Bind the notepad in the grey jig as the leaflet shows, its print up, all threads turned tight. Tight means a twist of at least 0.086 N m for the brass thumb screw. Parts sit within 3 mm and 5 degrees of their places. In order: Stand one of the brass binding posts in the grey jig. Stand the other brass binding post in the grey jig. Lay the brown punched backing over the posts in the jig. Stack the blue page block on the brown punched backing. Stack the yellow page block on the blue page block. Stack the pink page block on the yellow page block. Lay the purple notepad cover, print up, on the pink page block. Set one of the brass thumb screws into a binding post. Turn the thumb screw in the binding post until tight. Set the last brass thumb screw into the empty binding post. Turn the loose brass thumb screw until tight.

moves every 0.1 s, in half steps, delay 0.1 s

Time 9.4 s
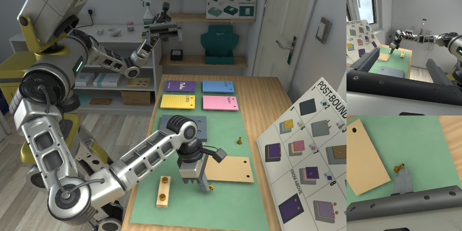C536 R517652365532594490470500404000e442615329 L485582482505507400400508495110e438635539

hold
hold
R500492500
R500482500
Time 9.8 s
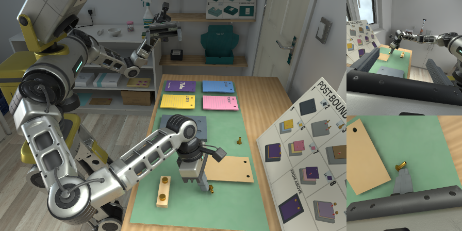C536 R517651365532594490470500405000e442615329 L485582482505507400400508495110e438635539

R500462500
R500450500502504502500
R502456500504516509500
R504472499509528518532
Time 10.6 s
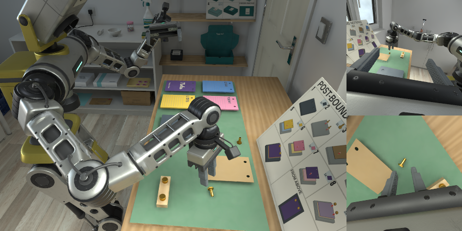C536 R518641365506600495437500422032e452608335 L485582482505507400400508495110e438635539

R509498496533566527500e516480511
R509500498536566523500
R508510500537562518500
R507520497535556511500
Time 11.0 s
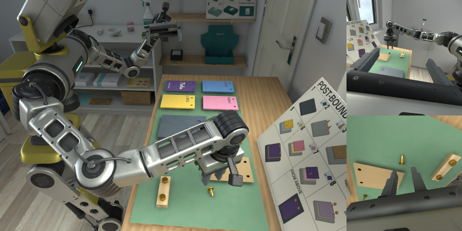C536 R520641365490597522408500461032e456603338 L485582482505507400400508495110e438635539

R505528497525540507500
R502532498516524503500
R502524500
hold
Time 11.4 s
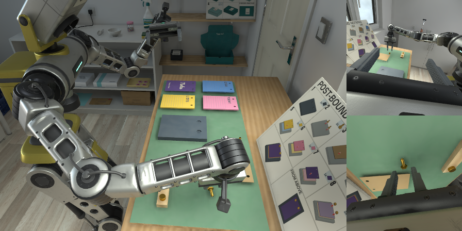C536 R521647365494591540401499487032e453607336 L485582482505507400400508495110e438635539

R500502500
R500502500500500500500
hold
hold
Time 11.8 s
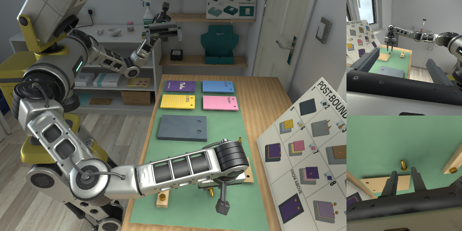C536 R521647364494591540401500487032e453608336 L485582482505507400400508495110e438635539

R501500496
R499502494
R499508494
R499516494
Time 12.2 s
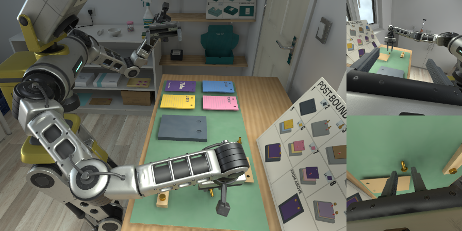C536 R521648364494591540401500487032e453608336 L485582482505507400400508495110e438635539

R501522496
R500524498
R500518500
R500512500
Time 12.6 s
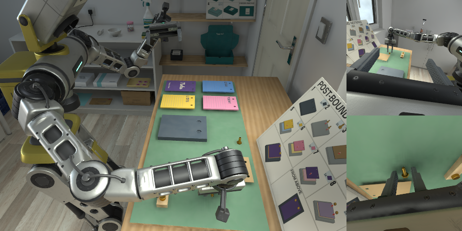C536 R521652363494591540401499487032e453609336 L485582482505507400400508495110e438635539

hold
hold
R500500500500500498468
hold
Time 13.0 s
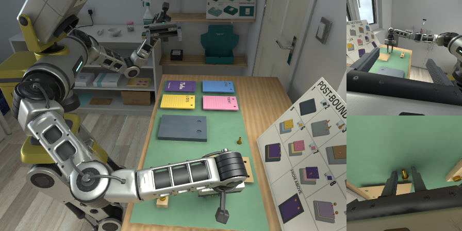C536 R521653363494591540401500487032e452610336 L485582482505507400400508495110e438635539

R500500500500500500500
hold
hold
hold
R500492500
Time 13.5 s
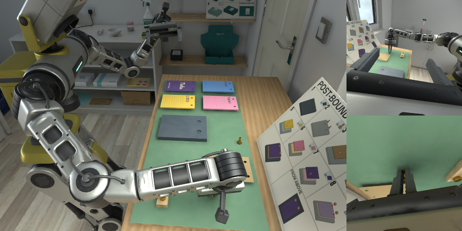C536 R521653363495591540401500486007e452610336 L485582482505507400400508495110e438635539

R500482500
R500466500
R500456500496500499500
R500462500482496497500
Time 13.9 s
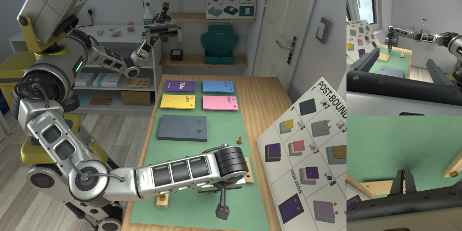C536 R521648363495591540401500487007e452609335 L485582482505507400400508495110e438635539

R500478502466490495500
R502492502449484492500
R502498502435482487500
R500500502428480482500
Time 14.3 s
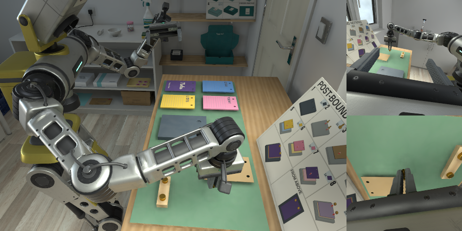C536 R521644363498599512402500478007e454605336 L485582482505507400400508495110e438635539

R500498502427480479500
R501500504427480478500
R501500504428480474500e519486518
R502504502434482473500e516476513
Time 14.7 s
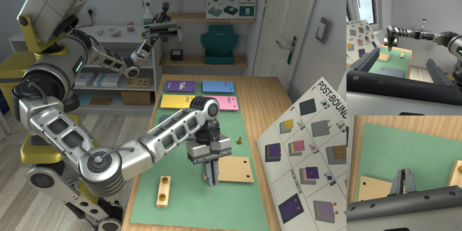C536 R521644364516590459407500464007e457603339 L485582482505507400400508495110e438635539

R500510502446484475500e519468516
R500516502464488485500e515480515
R500516500481494492500e508494510
R500512498493498496500e505492505
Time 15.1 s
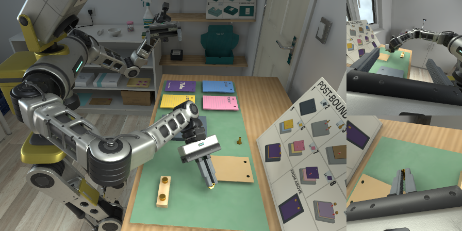C536 R521646364534567434411500454007e461598342 L485582482505507400400508495110e438635539

Re504490503
R500500500
hold
hold
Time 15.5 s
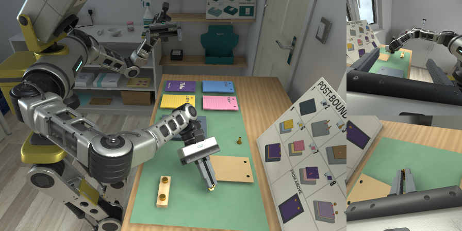C536 R521647364535566433411500454007e462597343 L485582482505507400400508495110e438635539

hold
R500502500
R500504500e504490503
R500506500e505488505
R500508500e505490505
R498510500e502500502
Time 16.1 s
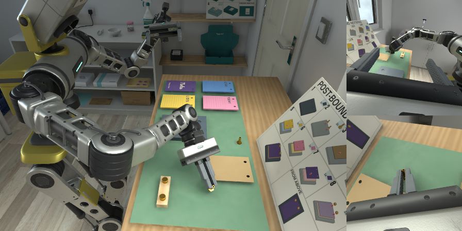C536 R521648364535566433411500454007e462595343 L485582482505507400400508495110e438635539

R500508500e502502502
R500504500e502500502
Re502500502
hold
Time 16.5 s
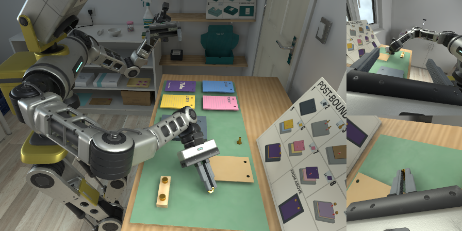C536 R521650364535566433411500454007e462595343 L485582482505507400400508495110e438635539

hold
hold
R500500500500500500523
hold
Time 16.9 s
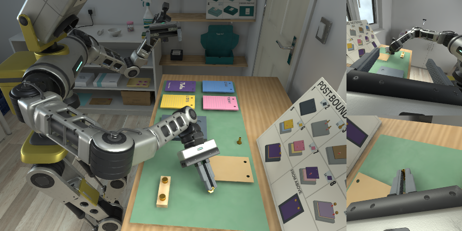C536 R521650364535566433411500454007e462595343 L485582482505507400400508495110e438635539

hold
hold
R500498500
R500494500
R500482500
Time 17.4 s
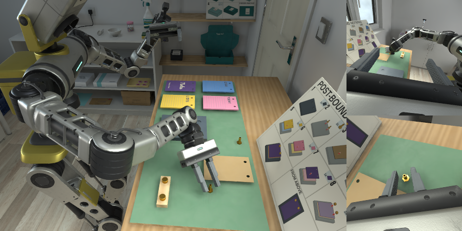C536 R521650364535566433411500454030e462595343 L485582482505507400400508495110e438635539

R500468500
R500458500
R500456500
R500466500e502474500
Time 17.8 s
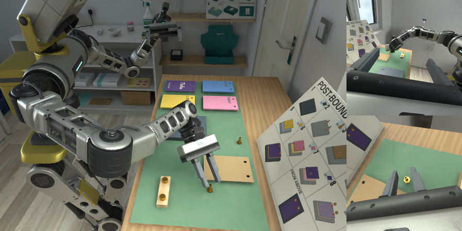C536 R521643364535566433411500454030e462593343 L485582482505507400400508495110e438635539

R500480500e502474502 Le500498500
R500492500e502486502
Re502498502
hold
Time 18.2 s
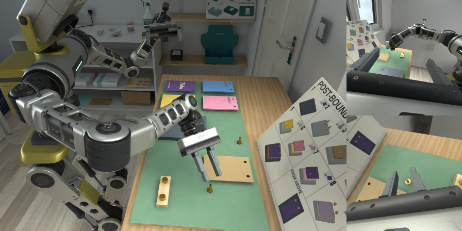C536 R521638364535566433411500454030e462588343 L485582482505507400400508495110e438635539

hold
R500496500
R500494500
R500486502504494503500
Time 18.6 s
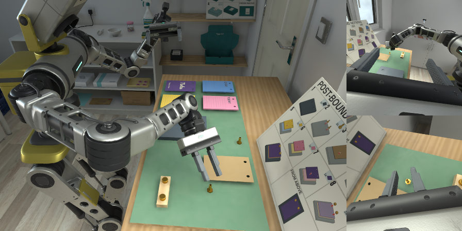C536 R521638364535566433411500454030e462588343 L485582482505507400400508495110e438635539

R498482502507482505500
R493484503518460514500
R489492506528436524496
R486498507530420532500
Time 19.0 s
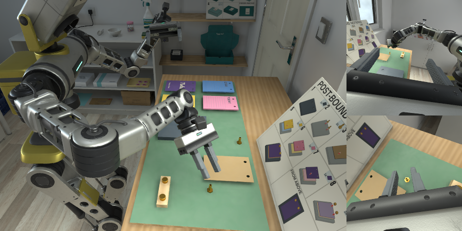C536 R520635365542574448423499436030e457586337 L485582482505507400400508495110e438635539

R486504509529414538500
R488518510521424537500
R490532508515438529500
R495536505506462520500e491500494
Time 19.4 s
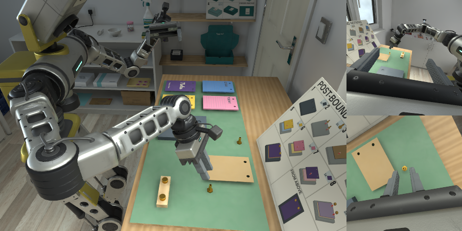C536 R517637367539591487470499405026e443586325 L485582482505507400400508495110e438635539

R498528502502482509500
R500514500
hold
hold
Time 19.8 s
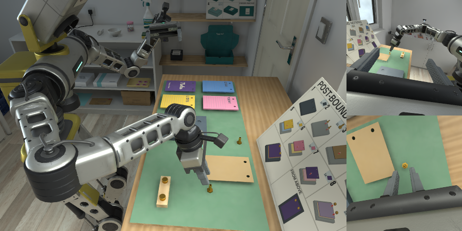C536 R517642367534594494483500401026e442586325 L485582482505507400400508495110e438635539

hold
R502508500
R504516499500500502500
R511532498
R515542497
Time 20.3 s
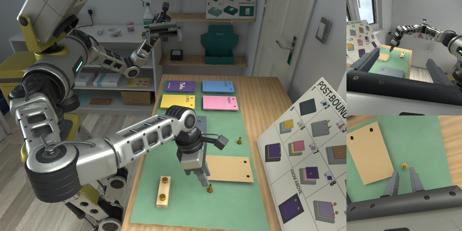C536 R517644367534594494483500401026e443587325 L485582482505507400400508495110e438635539

R513536496
R509522498
hold
R500502500
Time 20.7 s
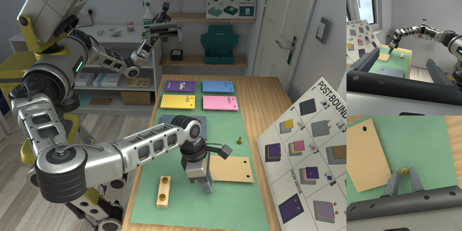C536 R520651366533594494483500401026e445589326 L485582482505507400400508495110e438635539

hold
R500500500500500500474
hold
hold
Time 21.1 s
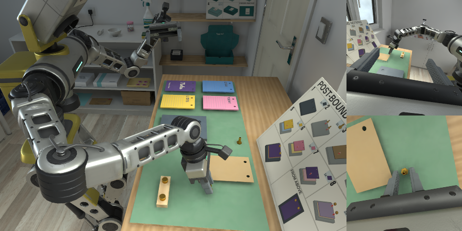C536 R520651366533594494483500401011e445589326 L485582482505507400400508495110e438635539

hold
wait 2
R500496500
R500488500
R499474504
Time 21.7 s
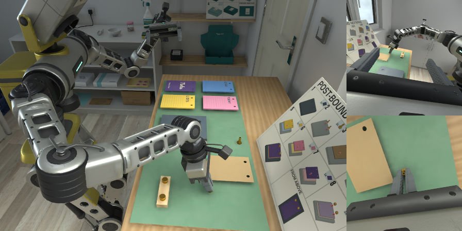C536 R520651366533594494483500401007e445589326 L485582482505507400400508495110e438635539

R500466512500498500500
R499472536500492500500
R497484565500486500500
R497492589500480500500
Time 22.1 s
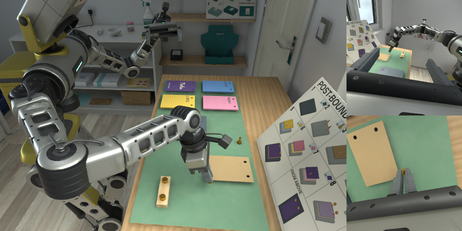C536 R520645372534594495487500401007e446588327 L485582482505507400400508495110e438635539

R496496603500478500500
R494500611500476500500e552492549
R494502613502476500500
R494500613502476500500
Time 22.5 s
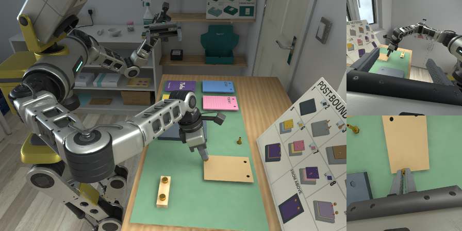C536 R519644394534594500503499400007e455587335 L485582482505507400400508495110e438635539

R494500611500476500500
R494500611500476500500
R495502607502476500500
R496504591502480498500e532500557
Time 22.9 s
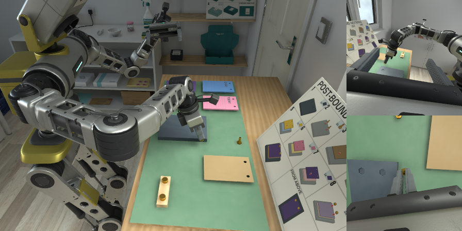C536 R517644418533594507521499402007e465587348 L485582482505507400400508495110e438635539

R497506569500486498500e523500547
R497506538500492500500e511500525
R499506514
hold
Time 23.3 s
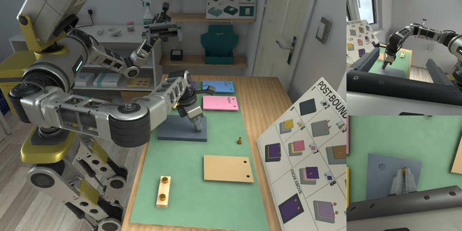C536 R517646430532594510530500405007e471587358 L485582482505507400400508495110e438635539

hold
hold
R500502498
R498504498
R498510498
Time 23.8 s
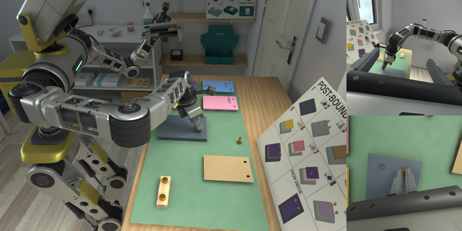C536 R517646430532594510530500405007e471587358 L485582482505507400400508495110e438635539

R500512500
R500510500
R500506500
R500504500
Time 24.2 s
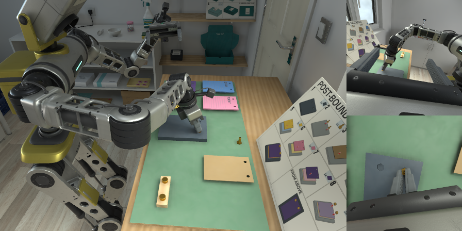C536 R516648430532594510530500405007e471588358 L485582482505507400400508495110e438635539

hold
hold
R500502500500500500519
hold
hold
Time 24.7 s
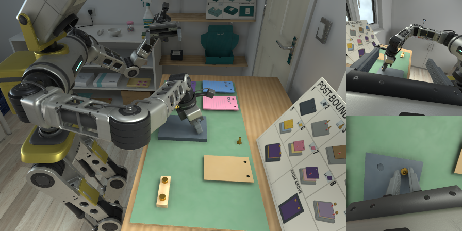C536 R516649430532594510530500405026e471588358 L485582482505507400400508495110e438635539

hold
R500496500
R500490500
R504480499500502500500
R511466496
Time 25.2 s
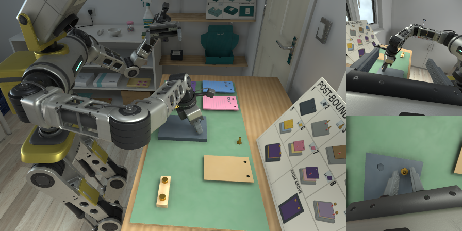C536 R516648430532594510530500405026e471588358 L485582482505507400400508495110e438635539

R533464488500504498500
R562474475501510496500
R584488466501512496506
R597496462501514496500
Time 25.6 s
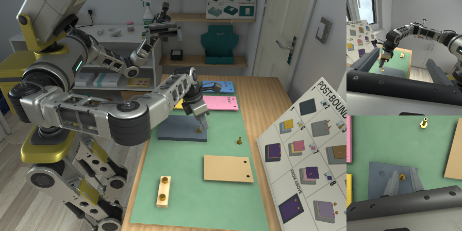C536 R524641427534594509526500403026e471586359 L485582482505507400400508495110e438635539

R597502462501514496500
R588504466501514496500
R566508474501510496500
R537510487
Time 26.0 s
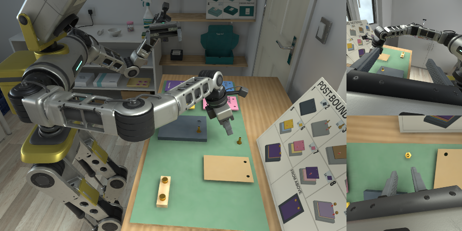C536 R544641419536593506516500401032e473587364 L485582482505507400400508495110e438635539

R515506495498502498500
R504502499
hold
hold
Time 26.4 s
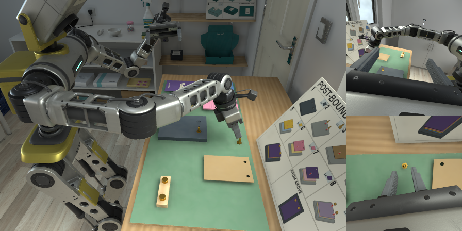C536 R549642418538592505513500401032e474588367 L485582482505507400400508495110e438635539

hold
hold
R504508501
R506516501502500500500
R512530502
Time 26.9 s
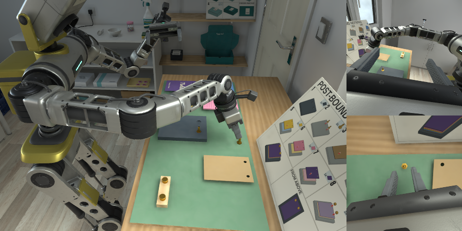C536 R549643418538592505513500401032e474589367 L485582482505507400400508495110e438635539

R516540501
R514536501
R510522502
R504510501
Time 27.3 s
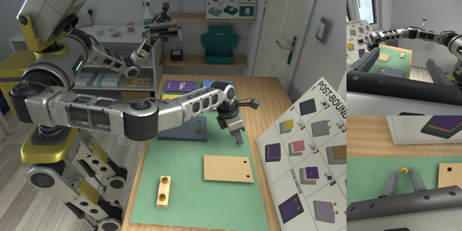C536 R552651418538592505513500401032e475593370 L485582482505507400400508495110e438635539

hold
R500500500
hold
R500498500500500500468
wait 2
